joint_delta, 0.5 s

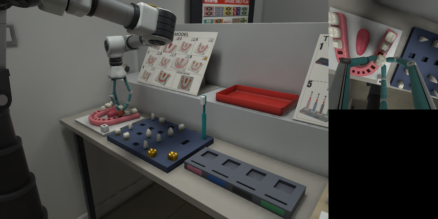R joints 66 41 -86 90 -108 79 -2, 504 -148 72, -1 -1 -100, -61 -79 1, 26, tips 0 -29 199, 13 9 202, -11 9 201. Torso joints 500. Base. Camera -445 -721 466, 88 32 -36, 33 -94 -3

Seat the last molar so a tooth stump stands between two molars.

R493497497494493488487485t500507499i497496499m503496499 B500500500
